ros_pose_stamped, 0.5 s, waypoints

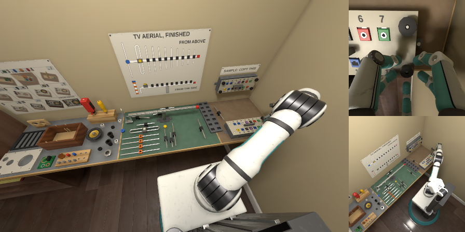R 335 -607 65, 0 1 -100, -84 -55 0, 49, tips 0 -29 146, 29 -8 146, 18 25 146, -23 30 146, -27 -10 146. Base. Camera 16 166 758, 63 -14 -77, -23 -97 0
pose: {position: {x: 0.3352, y: -0.6071, z: 0.0651}, orientation: {x: -0.879, y: 0.477, z: 0.000, w: 0.003}}
gripper: {position: 0.0494}
thumb: {thumb_x: 0.0000, thumb_y: -0.0295, thumb_z: 0.1457}
index: {index_x: 0.0292, index_y: -0.0077, index_z: 0.1455}
middle: {middle_x: 0.0184, middle_y: 0.0246, middle_z: 0.1463}
ring: {ring_x: -0.0227, ring_y: 0.0304, ring_z: 0.1458}
little: {little_x: -0.0269, little_y: -0.0103, little_z: 0.1456}
base: {forward: 0.0000, left: 0.0000, turn_left: 0.000}

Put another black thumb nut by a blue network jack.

pose: {position: {x: 0.3357, y: -0.6050, z: 0.0810}, orientation: {x: -0.883, y: 0.470, z: 0.001, w: 0.002}}
gripper: {position: 0.0278}
thumb: {thumb_x: 0.0000, thumb_y: -0.0200, thumb_z: 0.1427}
index: {index_x: 0.0157, index_y: -0.0049, index_z: 0.1412}
middle: {middle_x: 0.0098, middle_y: 0.0132, middle_z: 0.1412}
ring: {ring_x: -0.0144, ring_y: 0.0194, ring_z: 0.1422}
little: {little_x: -0.0148, little_y: -0.0046, little_z: 0.1415}
base: {forward: 0.0003, left: 0.0001, turn_left: 0.001}
